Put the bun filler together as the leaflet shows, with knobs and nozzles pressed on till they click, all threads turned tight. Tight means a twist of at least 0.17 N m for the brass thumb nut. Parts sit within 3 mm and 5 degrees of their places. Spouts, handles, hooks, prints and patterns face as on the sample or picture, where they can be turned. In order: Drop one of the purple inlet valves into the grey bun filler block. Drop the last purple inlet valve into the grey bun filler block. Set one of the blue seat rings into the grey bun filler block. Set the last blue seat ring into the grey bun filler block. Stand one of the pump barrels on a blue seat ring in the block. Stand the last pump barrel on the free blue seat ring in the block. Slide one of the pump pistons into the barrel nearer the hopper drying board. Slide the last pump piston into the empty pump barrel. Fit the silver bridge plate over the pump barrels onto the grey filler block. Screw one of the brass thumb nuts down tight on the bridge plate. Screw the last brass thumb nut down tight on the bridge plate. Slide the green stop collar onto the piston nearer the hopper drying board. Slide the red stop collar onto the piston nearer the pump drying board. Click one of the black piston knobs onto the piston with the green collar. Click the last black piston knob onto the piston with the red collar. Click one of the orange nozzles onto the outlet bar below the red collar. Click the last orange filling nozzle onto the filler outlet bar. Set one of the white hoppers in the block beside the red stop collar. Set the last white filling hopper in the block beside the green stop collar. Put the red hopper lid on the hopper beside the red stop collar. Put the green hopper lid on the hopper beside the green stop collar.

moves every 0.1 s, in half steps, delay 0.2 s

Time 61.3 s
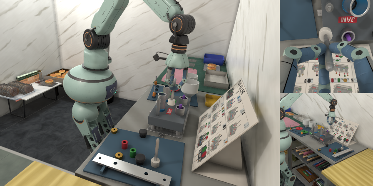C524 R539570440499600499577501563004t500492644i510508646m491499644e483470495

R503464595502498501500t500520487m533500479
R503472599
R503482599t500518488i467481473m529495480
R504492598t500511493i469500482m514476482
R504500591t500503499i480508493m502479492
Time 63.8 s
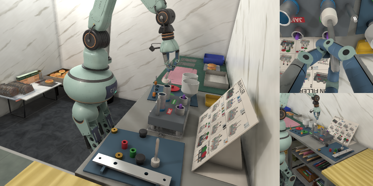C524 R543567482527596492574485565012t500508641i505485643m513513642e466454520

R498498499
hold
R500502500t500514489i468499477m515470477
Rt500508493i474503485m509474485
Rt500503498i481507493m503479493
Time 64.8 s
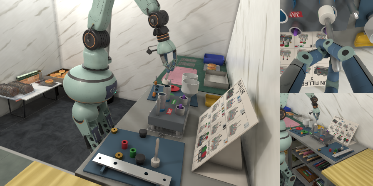C524 R543567481534594492573479565008t500505643i506485644m510512644e463454520

Rt500495502
hold
hold
Rt500495502m496489500
hold
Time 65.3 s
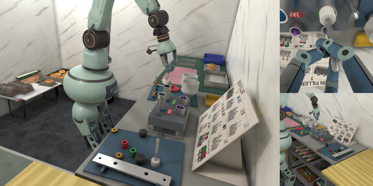C524 R543567481534594492573479565008t500504643i507485644m509512644e463454520

Rt500494502m496490500
hold
hold
Rm496491500
hold
Rt500494503
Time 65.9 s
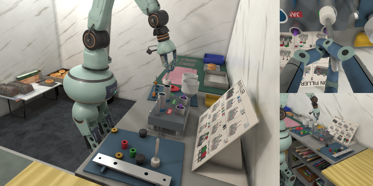C524 R543567481534594492573479565007t500503642i507485644m509512644e463454520

hold
Rm496492500
Rt500493502
hold
hold
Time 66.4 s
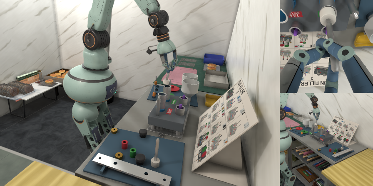C524 R543567481534594492573479565007t500503642i507485644m509512644e463454520

R501504503500500487500t500501499i482508494m506486493
R502506501501500475500t500511493i470501482m519480480
R499504497t500515491i467499477m522477476
R499500497500500496500t500511495i471501483m516478483
R500500500i472502483m514477483
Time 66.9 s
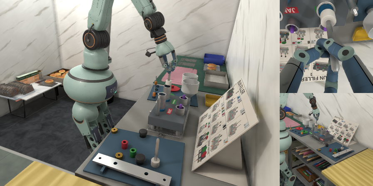C524 R543568481544589492570471565009t500505640i506485644m510512643e462453521

Rt500509495m513475483
Rt500511493i470500481m514474481
Rt500513491i468499477m517472478
Rt500515489i466497474m519470474
Rt500515489
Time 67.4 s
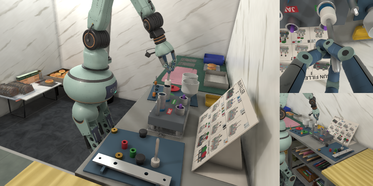C524 R543568481544589492570471565011t500507641i505486644m512513643e462453521

Rt500515489i466498474
Rm517469475
Rt500512491i470500479m514472479
Rt500506496i476504488m508476488
Rt500500499i484508495m501480495
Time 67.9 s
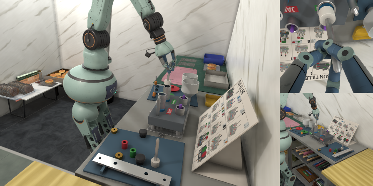C524 R543568481544589492570471565012t500508641i504485643m513514642e462453521

Rt500494503i491512501m493485501
Rt500493503i493513501m492486501
Rt500494503i492513501m494487500
Rt500501500i485509496m502483495
R496502499502500494500t500510494i473502485m513476484
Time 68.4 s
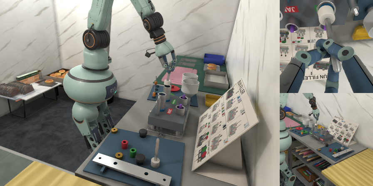C524 R543568481544589492570471565008t500505642i506486644m509513644e462453521

R493504497505500487500t500517487i465497473m522471471
R491504495506500485500
R495504496i467498475m520471473
R500506500t500514489
R501508503t500509494i472502483m512473483
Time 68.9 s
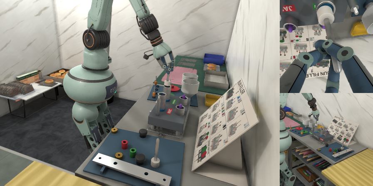C524 R542569481552585495567463564013t500509640i504485643m513513642e461453520

R499508502t500510494i472501482m511472483
R498508499t500512491i469500478m514470479
R498508499t500515489i466498475m517469475
R500510500
R500512500i467498475
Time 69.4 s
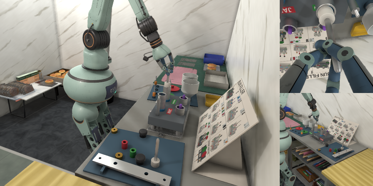C524 R542571481552585495567463564013t500509641i504485643m514514642e462453519

R500512500t500512490i469500478m514471478
R500514500t500506495i476503487m508475487
R500514500t500500499i483508494m501479494
R500500500t500485506i500518505m483490505
Rt500493504i493514503m491486502
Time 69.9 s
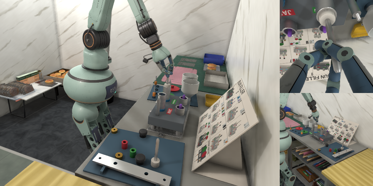C524 R542574481552585495567463564013t500508641i504485643m514514642e464454518

Rt500494503i492513502
hold
hold
Rt500496502m497488499
R500498500
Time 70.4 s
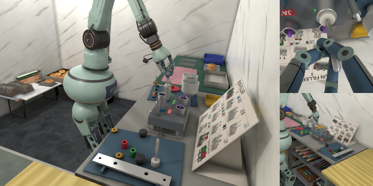C524 R542573481552585495567463564007t500503643i507486645m508512645e464454518

Rm497489499
Rt500496501
Rt500495501
Rm497490499
Rt500498501i487511498m500487497
Rt500508495i475504487m512480487
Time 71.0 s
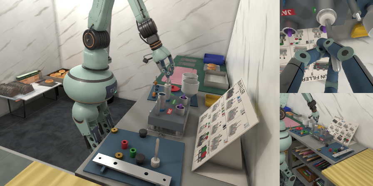C524 R542573481552585495567463564006t500503643i507486645m508512645e464454518

R500502500t500516490i466499477m523476475
R500508500t500512493i471501482m518478481
R500510500t500508495i474503486m512478485
R500512500t500510494i472501483m514475483
R500514500t500512492i469499479m516473480
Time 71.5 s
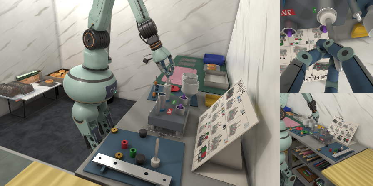C524 R543574481552585495567463564009t500506642i506487645m510514644e465454517

R500516500t500515490i467498475m518471476
R500516500t500517488i465496472m521469473
R497516501
R497514501t500510492i472500481m514473481
R500514500t500504497i479504490m507477490
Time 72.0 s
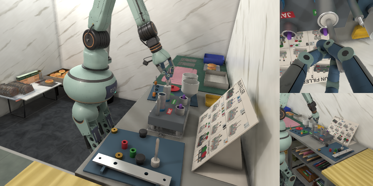C524 R543577481552585495567463564010t500508642i505487644m511514643e467455516

R500514500t500497501i487508497m499482497
R499516502t500493503i492511500m494486501
R499512502
hold
Rt500495502m496488499
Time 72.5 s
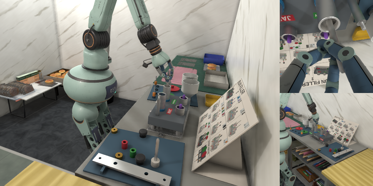C524 R542580481552585495567463564007t500505643i507487645m509513645e469456514

R500500500t500488504i497514502m489494502
Rt500487504
hold
Rm491497503
hold
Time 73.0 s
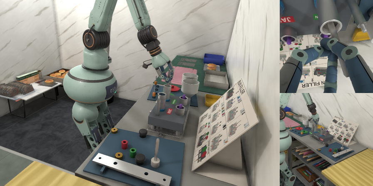C524 R542580481552585495567463564001t500499643i511493647m505510645e469456514

Ri491508498m495497501
Rt500495502i489506497m498496500
R498500499i491501497m502500499
R495500496t500489503i496504498m496503500
R493498491t500478504i506510500m486509502
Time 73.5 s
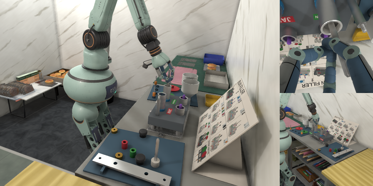C524 R542580481552585495567463564001t500498643i511493647m502510645e469456514

R490496488500500504500t500473504i512515500m480511502
R487496489501500509500t500478502i512513500m480505501
R486496497501500513500t500491500i511510500
R490496503504500518500i503510500m492497500
R495496509504500525500t500501500i499507500m497497500
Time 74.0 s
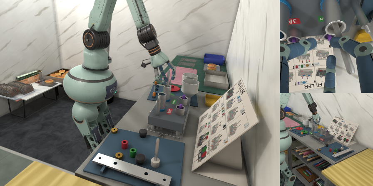C524 R539580479547588496569467564036t500471646i523506646m482518647e468456514

R498500512501500530500t500502500i498503500
R502502511503500533500t500502500m499498500
R507502511503500533500t500502500
R511502511503500533500
R515502512502500529500t500501500m500499500
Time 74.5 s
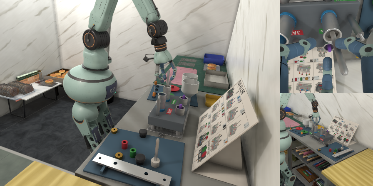C524 R538580482521598498576485563036t500473646i522512646m478514647e472457515

R515504510502500522500
R514504509502500518500t500501500m500499500
R510502508502500511500m500499500
R505500504500500504500
R501500503499500502500
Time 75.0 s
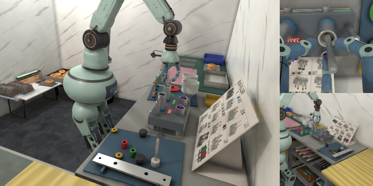C524 R541580484501600500577499563035t500474646i522512646m478513647e481462514

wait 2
Ri499500500m501499500
R500498500t500504500i496498500m504497500
R499496502
R499494504i496498500m504497500
R499494504t500504501i496498500m505498500
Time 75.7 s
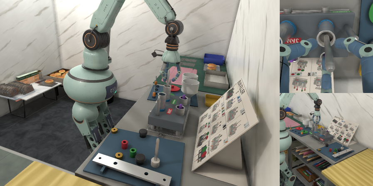C524 R541580485500600500578500563031t500476646i520511647m480512647e481462514

R499496502i496498500m505498500
R499498502t500504500i496498500m505498500
R499498502t500506500i496498500m505497500
Rt500506500i496498500m505497500
R500498500t500505500i496498500m505497500
